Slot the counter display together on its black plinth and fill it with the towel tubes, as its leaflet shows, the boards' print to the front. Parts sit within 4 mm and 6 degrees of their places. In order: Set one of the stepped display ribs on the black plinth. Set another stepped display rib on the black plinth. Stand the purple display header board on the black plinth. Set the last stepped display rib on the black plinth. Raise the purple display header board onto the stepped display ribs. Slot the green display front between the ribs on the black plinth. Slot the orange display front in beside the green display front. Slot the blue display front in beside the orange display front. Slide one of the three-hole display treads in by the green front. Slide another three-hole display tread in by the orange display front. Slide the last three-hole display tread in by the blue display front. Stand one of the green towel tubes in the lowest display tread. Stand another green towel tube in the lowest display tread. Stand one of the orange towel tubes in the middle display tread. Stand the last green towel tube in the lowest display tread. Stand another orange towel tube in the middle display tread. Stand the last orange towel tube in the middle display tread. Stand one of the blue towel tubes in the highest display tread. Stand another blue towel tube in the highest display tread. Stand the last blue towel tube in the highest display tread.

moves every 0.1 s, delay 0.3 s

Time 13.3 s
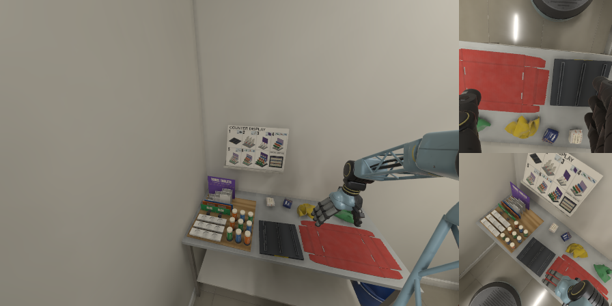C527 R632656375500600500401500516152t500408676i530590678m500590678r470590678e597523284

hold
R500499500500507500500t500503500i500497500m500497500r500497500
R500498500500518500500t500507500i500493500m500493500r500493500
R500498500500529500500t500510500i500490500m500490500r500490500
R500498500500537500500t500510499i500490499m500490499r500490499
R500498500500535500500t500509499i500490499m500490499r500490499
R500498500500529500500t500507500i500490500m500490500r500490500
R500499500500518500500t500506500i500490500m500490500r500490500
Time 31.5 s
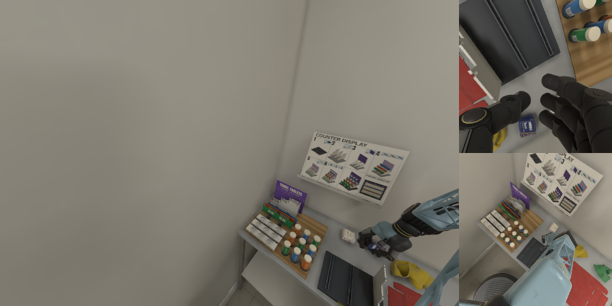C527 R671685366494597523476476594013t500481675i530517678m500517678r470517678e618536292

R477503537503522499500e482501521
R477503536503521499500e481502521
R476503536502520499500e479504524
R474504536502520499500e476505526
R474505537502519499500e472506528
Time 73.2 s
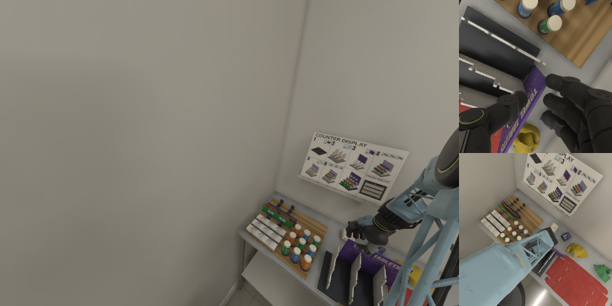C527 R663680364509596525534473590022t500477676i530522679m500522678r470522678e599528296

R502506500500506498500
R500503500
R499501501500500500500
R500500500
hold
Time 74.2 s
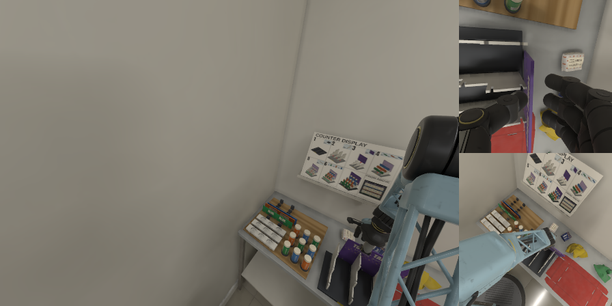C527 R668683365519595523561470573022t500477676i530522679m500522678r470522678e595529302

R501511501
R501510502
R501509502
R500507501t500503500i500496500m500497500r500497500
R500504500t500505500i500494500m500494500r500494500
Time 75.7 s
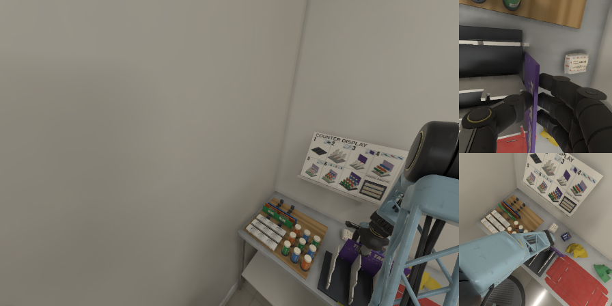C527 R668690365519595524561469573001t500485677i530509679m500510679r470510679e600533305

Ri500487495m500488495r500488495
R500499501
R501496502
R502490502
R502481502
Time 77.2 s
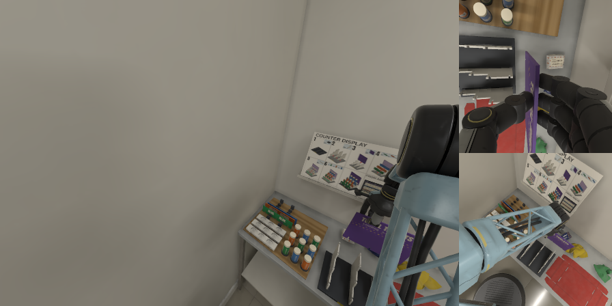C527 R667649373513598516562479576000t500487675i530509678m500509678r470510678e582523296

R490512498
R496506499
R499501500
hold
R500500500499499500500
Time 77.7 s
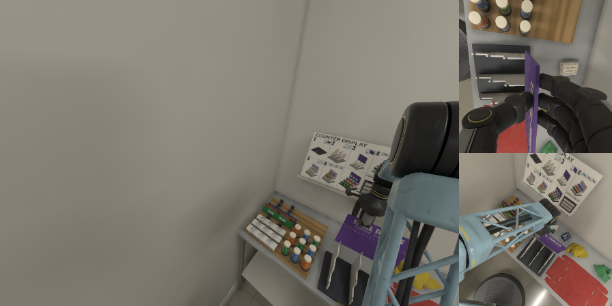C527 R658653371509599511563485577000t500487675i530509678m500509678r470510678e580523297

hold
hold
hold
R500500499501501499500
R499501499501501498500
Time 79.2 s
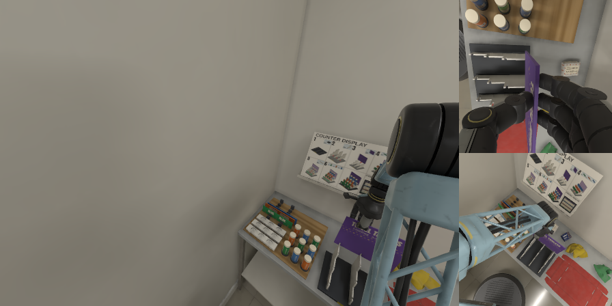C527 R658657371511599512562484577000t500487675i530509678m500509678r470510678e580524298

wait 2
Rr500487494
R500500500
R500501500500501500500
R500502500
R500503500
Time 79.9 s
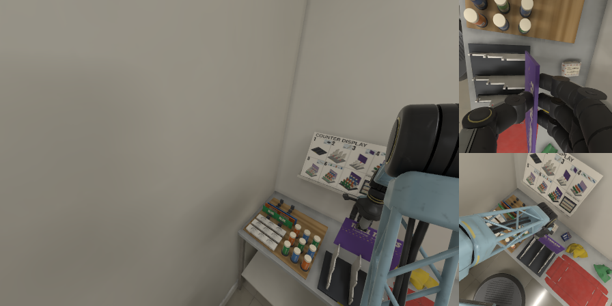C527 R658658371511599512562484577000t500487675i530509678m500509678r470510678e581524299

R500504499
R500505499
R500505500
R500505500
R500505500
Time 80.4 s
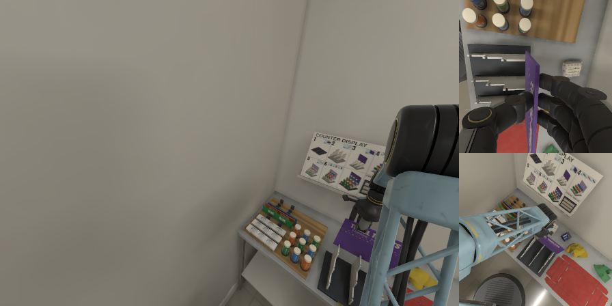C527 R658660371511599512563484576000t500487675i530509678m500509678r470510678e581525300

R500506500
R500506500
R500505500
R500499500
hold
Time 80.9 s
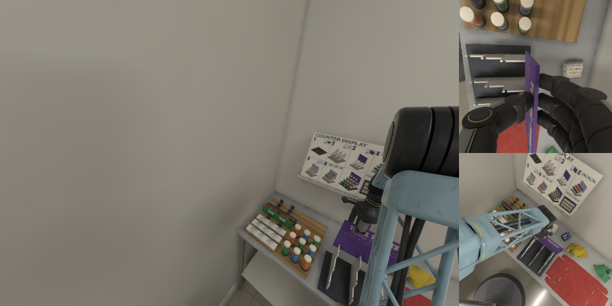C527 R658664371511599512563484576000t500487675i530509678m500509678r470510678e582526301

R500500500
hold
hold
hold
Rt500520490i500489495m500489496r500488495
R500500500500500500500t500509496i500495498m500495498r500495498
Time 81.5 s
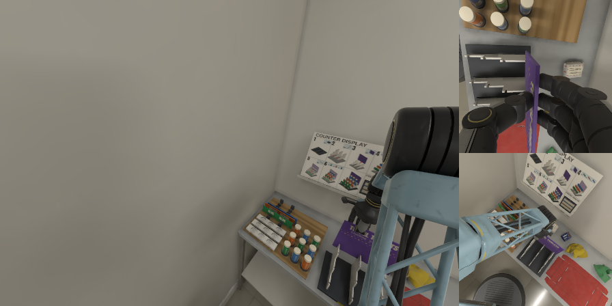C527 R658663371511599512563484576000t500487675i530509678m500509678r470510678e582526301

Rt500499500i500500501m500500499r500501500
Ri500501500m500501500
Rm500501500
Rt500500499i500501499m500501500r500501500
Rt500498500i500502500m500502500r500502500
Rt500496500i500505500m500505500r500505500
Rt500495500i500504500m500504500r500504500
Rt500498500i500504500m500503500
hold
Rm500501500
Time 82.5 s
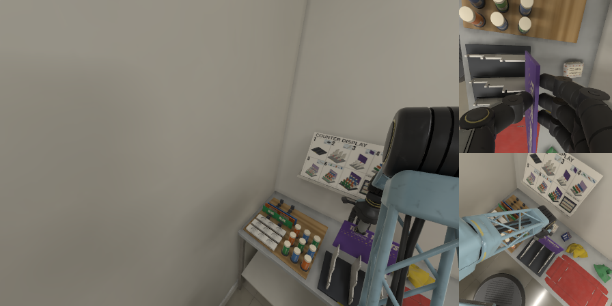C527 R658664371511599512563484576008t500482676i530514678m500514678r470514678e582526301

hold
hold
hold
hold
R499491500
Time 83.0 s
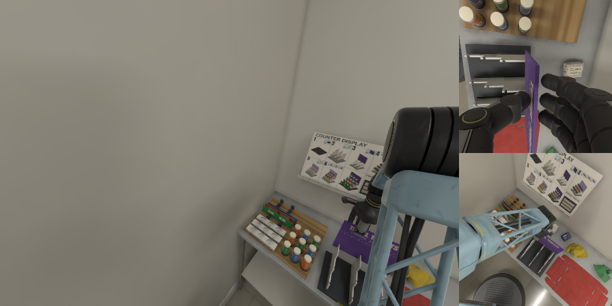C527 R658664371511599512563484576012t500481676i530516678m500516678r470516678e582526301

R499481500
R497474500
R494473503
R483478509498501502500
R471486517497501503500t500501500i500497500m500498500r500497500
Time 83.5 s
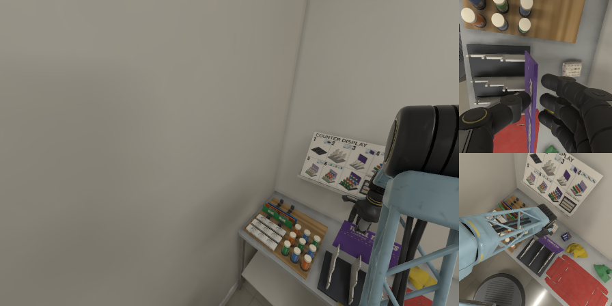C527 R658658371511599512563484576012t500481676i530516679m500516678r470516678e580524298

R460499530496501503500i500499500m500499500r500499500
R455512540496502503500t500505499i500496499m500497499r500497499
R458524546496502503500t500501500i500499499m500499500r500499499
R464532549497501503500i500498500r500498500
R470536550497500503500t500505498i500497499m500497499r500496499
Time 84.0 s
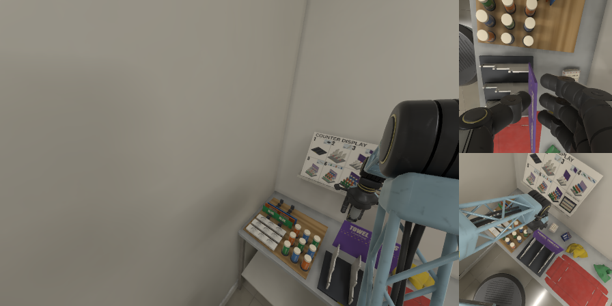C527 R643651382507599508565490575010t500482676i530515678m500515678r470515678e574524302

R473538550497501503500t500500501i500500501m500499500r500500501
R474540551497501503500t500501500i500499500m500499500r500499500
R476540550497501503500t500499501i500501500r500502500
R474539548496502505500i500501500e514541542
R472538546494502507500e528544537
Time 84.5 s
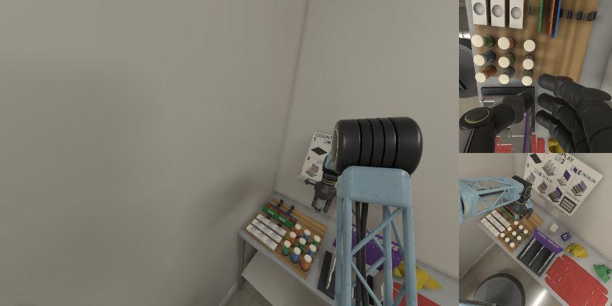C527 R625670408502600500567499574005t500485675i530513678m500513678r470512678e573541328

R472535546494502507500e524548536
R471533547496502506500m500501500e513550536
R469533547497501504500e505551534
R472533545499501502500
R475534543500501501500
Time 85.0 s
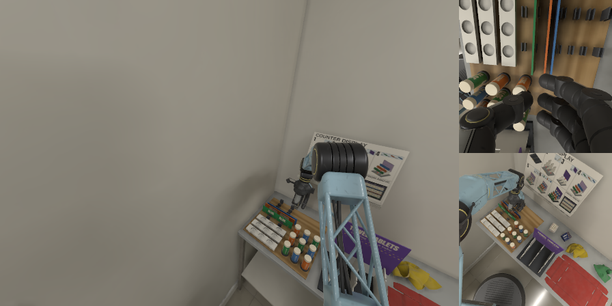C527 R609690434492599489569514571005t500484676i530513678m500513678r470513678e580566350

R476536541
R482534532501500501500
R491529518
R497518507
R500508502
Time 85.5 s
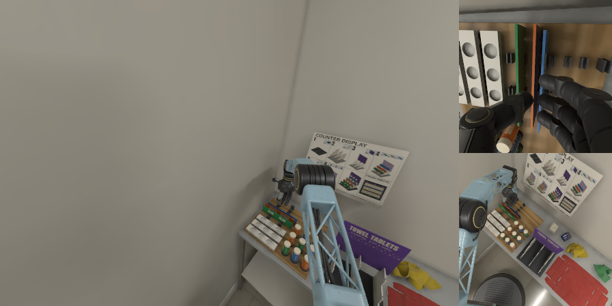C527 R595709457489598485569518570006t500484676i530513678m500514678r470513678e578596365

R501501501
R501499500
hold
hold
hold
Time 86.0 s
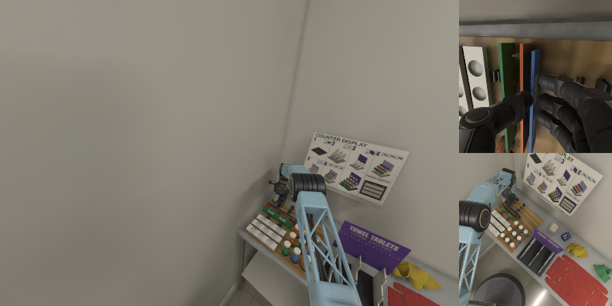C527 R594716460488598486569518570006t500484676i530513678m500514678r470513678e578600367

R500502499
R500504498
R500505499
R500505499
R500505500
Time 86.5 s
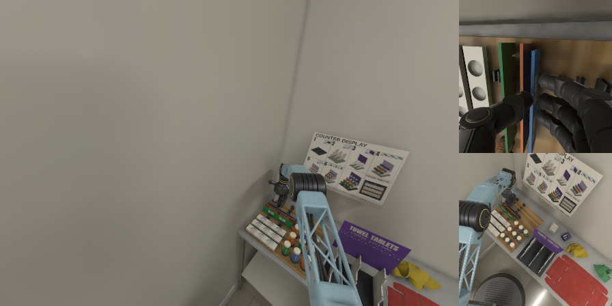C527 R593716460488598487569518570006t500484676i530513678m500514678r470513678e578600367

R500504500
R500503500
R500503500
R500503500
R500499500
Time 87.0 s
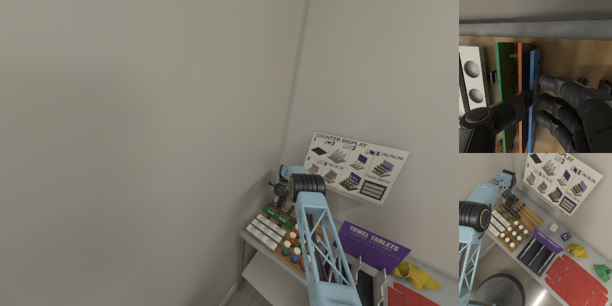C527 R593719460488598487569518570006t500484676i530513678m500514678r470513678e578602367

hold
hold
hold
hold
hold
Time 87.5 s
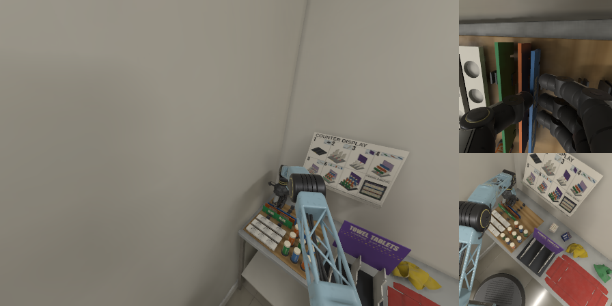C527 R593719460488598487569518570006t500484676i530513678m500514678r470513678e578602367

R501500500
R502500501
R503501502
R503501503t500500501
R503500502
R502500502
R501500501
R500500500
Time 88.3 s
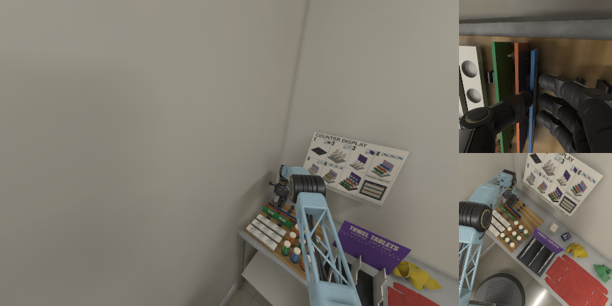C527 R595719461488598487569518570006t500484676i530513678m500514678r470513678e579603368

R499500498t500499500
R498500498
hold
hold
hold
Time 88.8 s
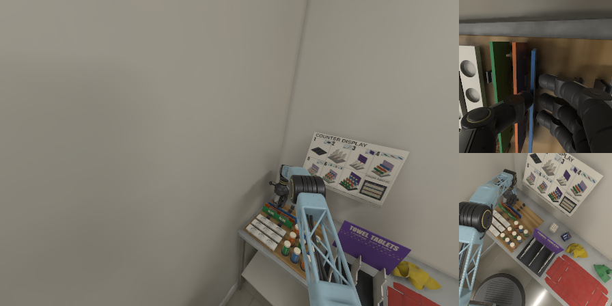C527 R595719461488598487569518570006t500485676i530513678m500514678r470513678e579603367

R500500500498500502500
R501500501496500504500
R502500501497500503500
hold
hold
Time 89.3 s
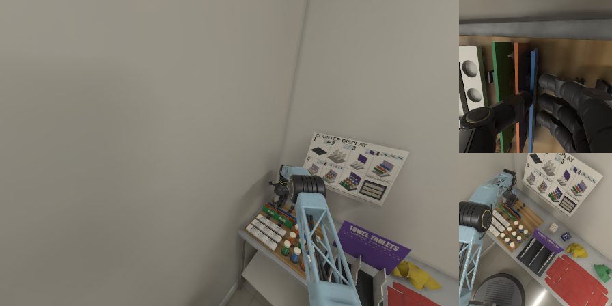C527 R594719461486598485569521570006t500484676i530513678m500514678r470513678e581607368

hold
hold
hold
R501501501
R502503502
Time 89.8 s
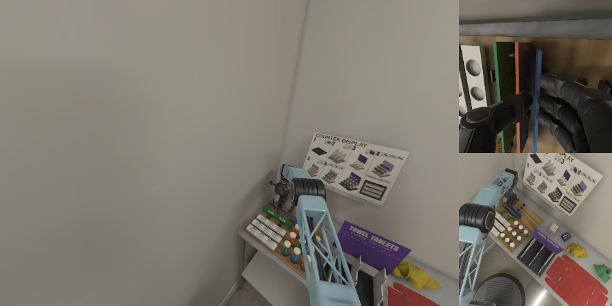C527 R595719461484597483568523569006t500484676i530513678m500514678r470513678e581608368

R502505502
R501505501
R500507500
R499509499
R498511499r500500501
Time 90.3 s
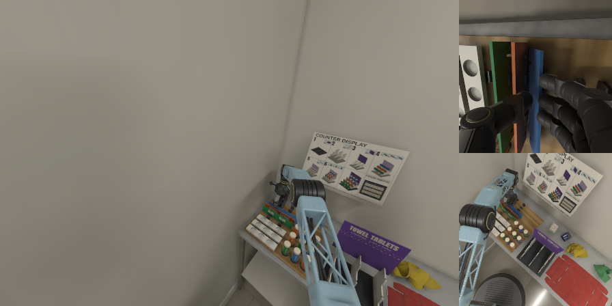C527 R595720462484597483568523569006t500484676i530513678m500514678r470514678e582610369

R497512498499500501500t500503500i500498500m500499501r500499501
Rt500506500i500496501m500497501r500497501
R496512496i500496501m500497501r500497501
Rt500505500i500496501m500497501r500497501
R496511496i500497501m500497501r500498502
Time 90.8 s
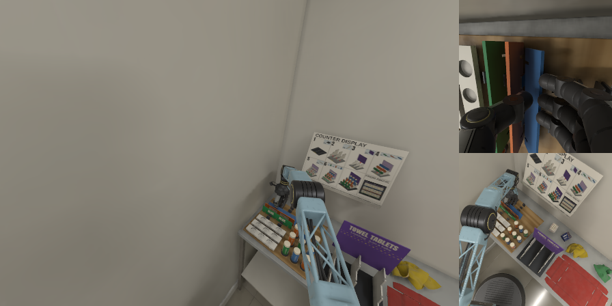C527 R596721463485597484568522569004t500485676i530512677m500512677r470512677e582612370

Rt500503499i500501501m500501501r500502502
Rt500506497i500501500m500499499r500502501
Ri500501500
Rt500507497i500499500m500498499r500501501
hold
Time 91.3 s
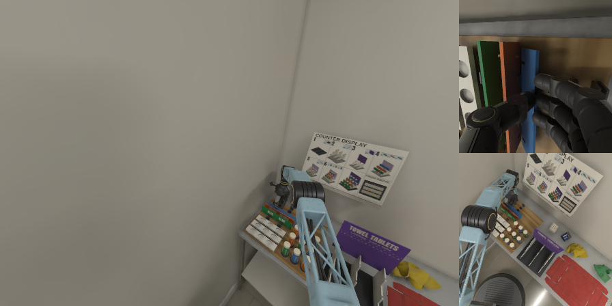C527 R596722463485597483568523569000t500490676i530507677m500509678r470507676e582612370

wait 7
R496504497
R496499497t500504499r500500501
R497496497t500501500i500499500m500499500r500499500
R498494498t500499500i500499499m500499499r500499499
R500494500501500499500t500498500i500501499m500500499r500500499
R502496502502500498500r500501499
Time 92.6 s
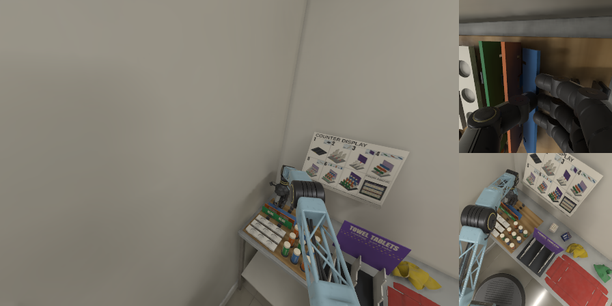C527 R596721462484597483568523569000t500492676i530508677m500510678r470508677e582611369

R502498502502500498500t500494500i500506501m500503500r500506501
R502499502502500498500t500491500i500510501m500507500r500511502
Rt500491500i500510501m500507500r500511502
Ri500506501r500507501
Rt500496500r500502500
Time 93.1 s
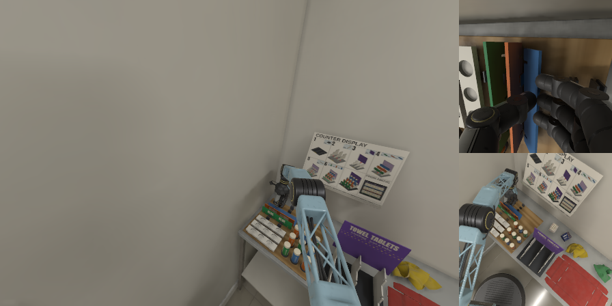C527 R596719462486598485569520570002t500487676i530511677m500513678r470510676e581607368

hold
R500498500t500501500i500499500m500499500r500499500
R500491500t500503499m500499500
R501484499500498500500t500506498i500498499m500498499r500498499
R503485494500490500500t500501500i500501500m500501500r500501500
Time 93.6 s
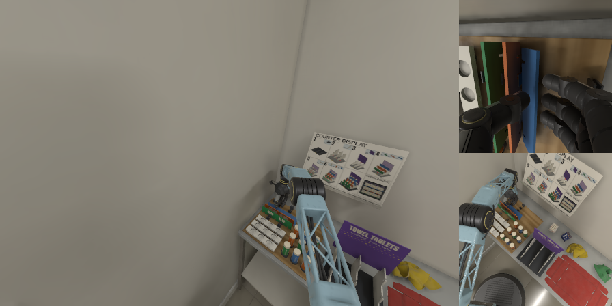C527 R596719463487598486569519570016t500480676i530518678m500519678r470519678e580607368

R505492488500481500500t500499501i500500501m500499501r500499501
R505496483500470501500i500500501
R505497480499461501500i500499500m500499500r500499500
R503496480499457500500t500499500
R501498482499457500500
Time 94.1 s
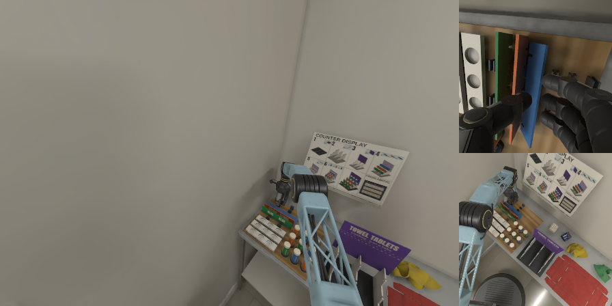C527 R598713459490598484553519583012t500482676i530518678m500518678r470518678e581599366

R499498484499457500500
R498499486498457500500
R495500487498457499500
R494500487499457499500
R494499487499457499500
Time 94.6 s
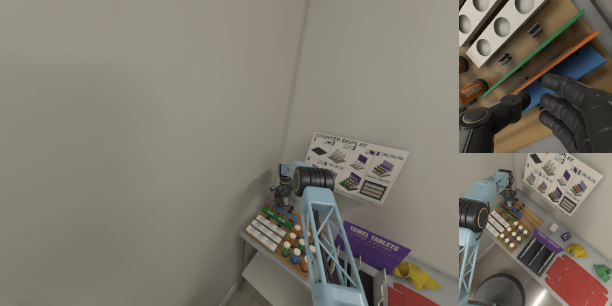C527 R599712449505598480477520595013t500481676i530517678m500517678r470517678e579588362

R495499487499457499500
R494500486499458499500
R494499484500458499500
R496498482500457499500
R496497481500457499500
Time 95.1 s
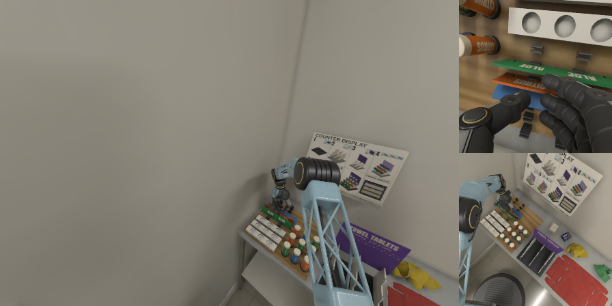C527 R596712442520597489415523548013t500481676i530517678m500517678r470517678e577575356

R498500484500458499500
R501503488500458499500
R502507493500459499500
R503508497500462500500
R502510499500474500500
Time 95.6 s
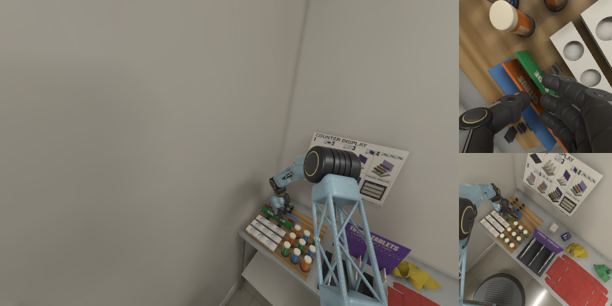C527 R594712434524597508408526472013t500481676i530517678m500517678r470517678e583562347

R502510500500486500500
R500507501
hold
hold
R501501500
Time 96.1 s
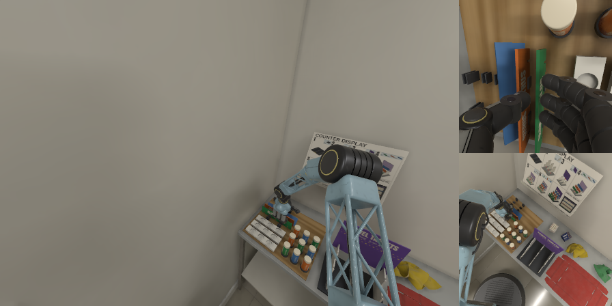C527 R595717433519596519433526431013t500481676i530517678m500517678r470517678e590563344

R501502499501500500500
R501505499
R500508500
R501511500
R501511500
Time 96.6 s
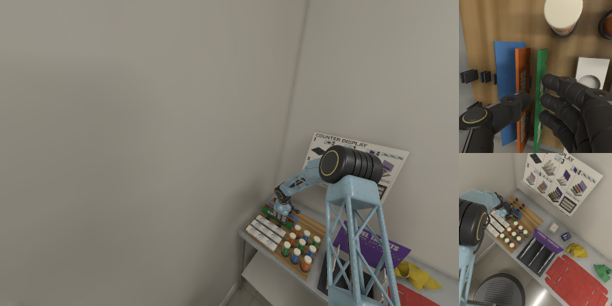C527 R596717433518596520433527431013t500481676i530517678m500517678r470517678e590563345

R500509500
R500507500t500502500i500498500m500499500r500499500
R500504500t500505500i500495500m500496500r500495500
R500502500t500505500
Rt500505500i500495500m500495500r500495500
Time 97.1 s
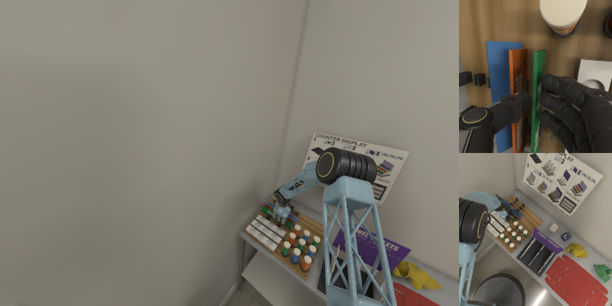C527 R596723433518596520433527431013t500481676i530517678m500517678r470517678e589566347

Rt500505500i500495500m500495500r500495500
Rt500500499i500499500m500495500r500501500
Rt500503498i500499499m500500499r500499499
Rt500507497i500497499m500499499r500497499
Rt500511496i500496498m500497498r500495498
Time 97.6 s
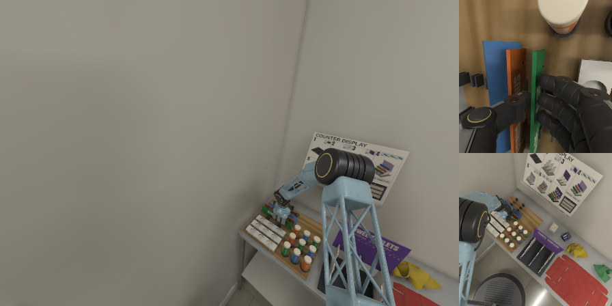C527 R596723433518596520433527431004t500485676i530512679m500512679r470513678e589567348

R501499500499500501500i500495498m500496498
R501497500497500503500m500495498r500495498
R502494501494500506500
R502492502491500509500r500494498
R502492502490500511500
R502492502489500511500
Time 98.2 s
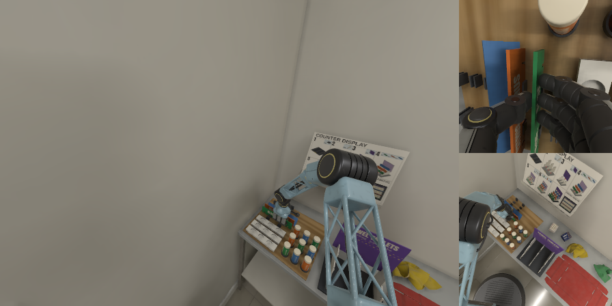C527 R596723433516597516432523430002t500487676i530511678m500512678r470512678e596568347

R502491502489500511500
R501490502491500509500
R501489501494500506500
hold
R499498500
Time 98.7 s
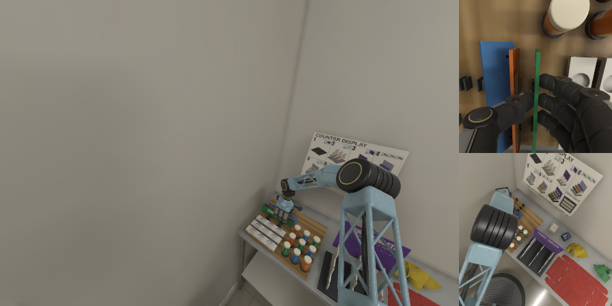C527 R597718433497600497430496429001t500488675i530511678m500512678r470512678e613579345

R499500500500499501500
hold
hold
R501485499t500509496i500493497m500494497r500493497
R501468498t500516492i500489495m500490496r500489495
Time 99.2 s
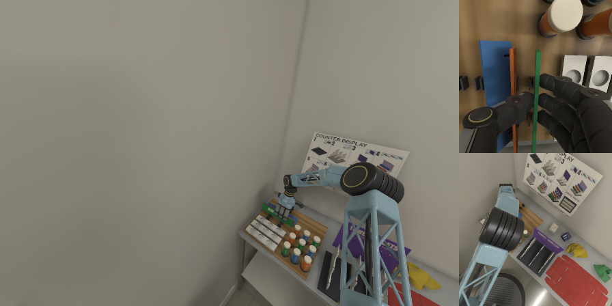C527 R596716434493600494431490428001t500488675i530511678m500512678r470512678e614580345

R504451494t500520490i500487494m500488495r500487494
R507445488
R511451479m500488495
R516464468499499501500
R521480456499498501500
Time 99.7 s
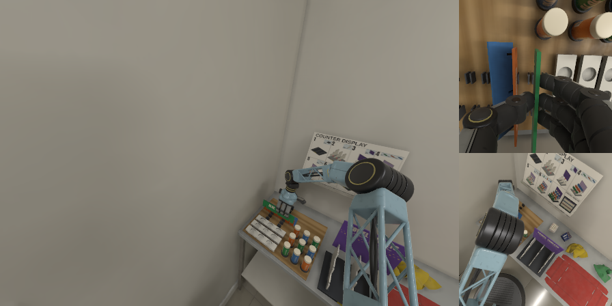C527 R598701432493600494431491428000t500489675i530511678m500511677r470512678e614568337

R525491445
R526497439499499500500
R526500438
R525503438499499501500
R525505438
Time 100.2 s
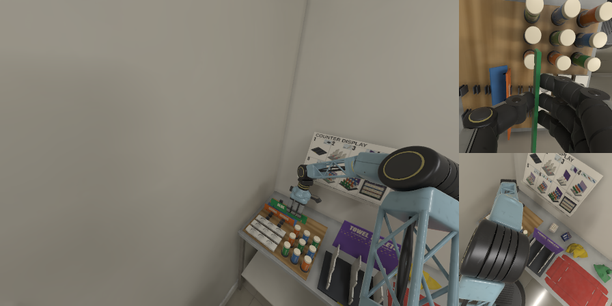C527 R608687409493600494432491427000t500489675i530511678m500511677r470512678e619551317

R526505438499499500500
R527505438499498500500
R528505439
R530506440
R531509441499499500500
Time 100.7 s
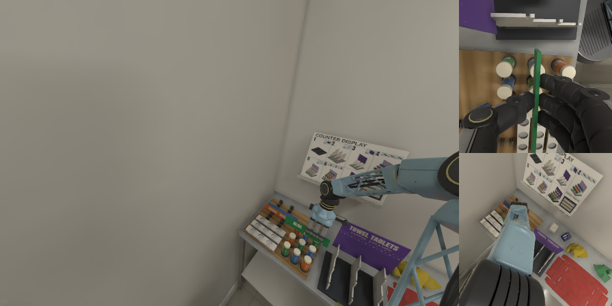C527 R622689375493600493434490426000t500489675i530511678m500511677r470512678e623540294

R531511442499498500500
R531514443
R530517445500499500500
R527522449
R524525456
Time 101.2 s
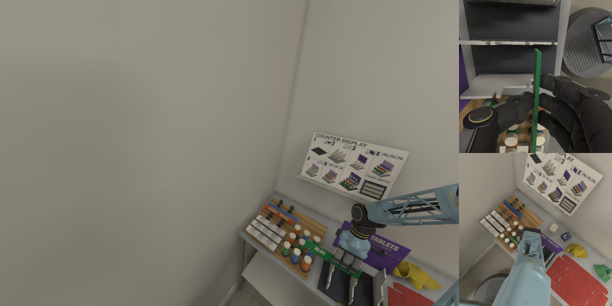C527 R638694343493599493436490424000t500489675i530511678m500511677r470512678e627535276

R515524473499500500500
R506521489
R501512498
R500504500t500518491r500487494
hold
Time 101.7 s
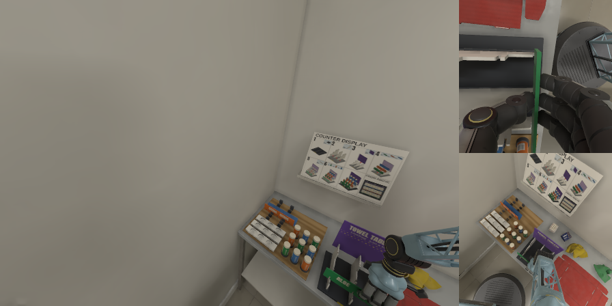C527 R650706321492599493437489423000t500489675i530511678m500511677r470512678e635540269

hold
R501500499502500497500
R501500497504500496500
R500499498503500497500
hold
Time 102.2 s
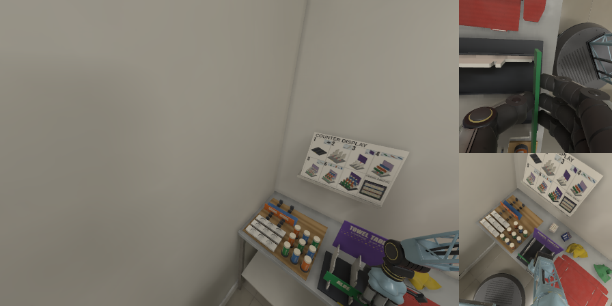C527 R650709321493600493436490423000t500489675i530511678m500511677r470511678e635540270

hold
hold
hold
R500501500
R500502501
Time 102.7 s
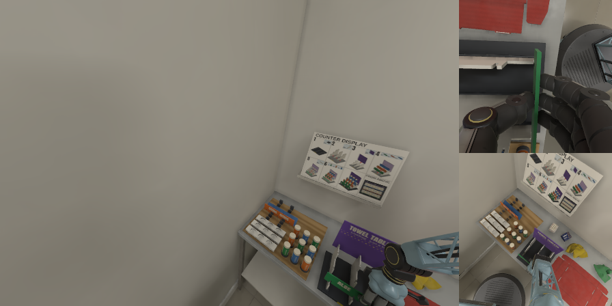C527 R651708320497600496436495423000t500489675i530511678m500511677r470511678e633538270

R500502501
R500502500
R500503500
R500504500
R500505500
